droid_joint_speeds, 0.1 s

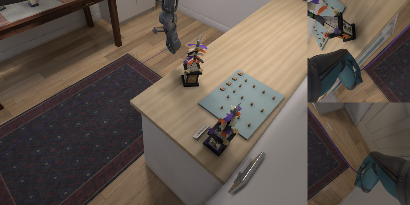R joints 17 77 -116 88 -27 -25 102, -19 -570 895, -51 -37 -78, 79 16 -59, 0, tips 18 38 106, 19 50 107, 7 45 63, -11 43 55. L joints -47 71 -40 86 -20 -23 86, -33 580 891, -51 31 -80, -85 -3 53, 0, tips 17 -39 105, 20 -49 107, 7 -45 63, -10 -43 56. Torso joints 687. Base. Camera 601 -175 1612, -44 44 -79, 69 72 1

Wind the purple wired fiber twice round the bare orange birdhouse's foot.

[-0.04, 0.01, 0.02, -0.05, -0.08, 0.04, 0.08, 1.00, 0.000, 0.000, 0.000, 0.000, 0.000, 0.000, 0.000, 0.000, 0.000, 0.000, 0.000, 0.000, 0.00, 0.00, 0.00, 0.00, 0.00, 0.00, 0.00, 1.00, 0.000, 0.000, 0.000, 0.000, 0.000, 0.000, 0.000, 0.000, 0.000, 0.000, 0.000, 0.000, 0.000, 0.000, 0.000, 0.00]
